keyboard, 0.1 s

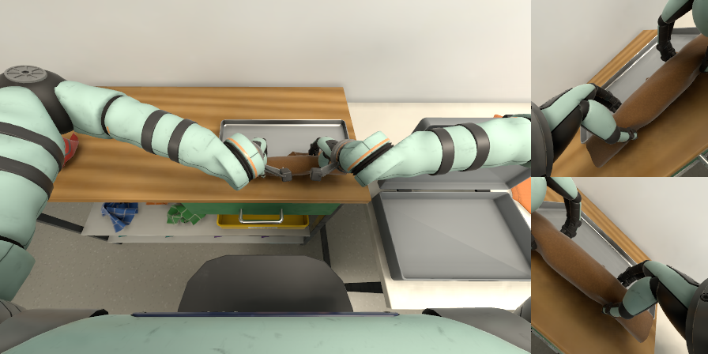R 127 452 279, -14 99 1, -7 -3 100, 38, tips 14 14 105, 19 65 106, 4 65 106. L -6 452 277, 14 99 2, -4 3 -100, 39, tips 13 -11 105, 16 -62 105, 3 -62 106. Base. Head 0 55. Camera 1354, 0 88 47, 100 0 0

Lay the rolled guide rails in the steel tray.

R> w5 x15 L> f1 w5 x15
